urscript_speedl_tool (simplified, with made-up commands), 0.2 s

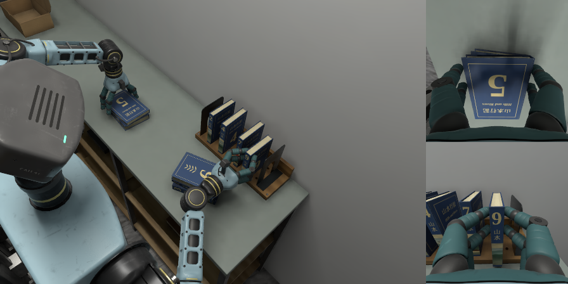R 164 810 586, 73 0 68, 68 0 -73, 17, tips 18 -16 130, 19 16 130, -19 16 130, -19 -16 130. L -294 908 903, 0 100 0, 70 0 72, 110, tips 19 63 131, 19 -64 132, -19 -64 132, -19 63 131. Base. Camera 1748, 5 78 62, 100 -7 0

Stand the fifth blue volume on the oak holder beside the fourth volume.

right: speedl(in_tool([-0.002, -0.002, -0.001, 0.00, 0.00, 0.00]), a=5)
right: rq_move(211)
right: set_thumb([0.000, -0.041, 0.010])
right: set_index([0.000, 0.066, 0.020])
right: set_middle([0.000, 0.066, 0.020])
right: set_ring([0.000, -0.062, 0.020])
left: speedl(in_tool([0.000, 0.000, 0.000, 0.00, 0.00, 0.00]), a=5)
left: rq_move(55)
left: set_thumb([0.000, 0.009, 0.002])
left: set_index([0.000, 0.007, 0.002])
left: set_middle([0.000, 0.000, 0.000])
left: set_ring([0.000, 0.000, 0.000])
set_base([0.000, 0.000, 0.00])
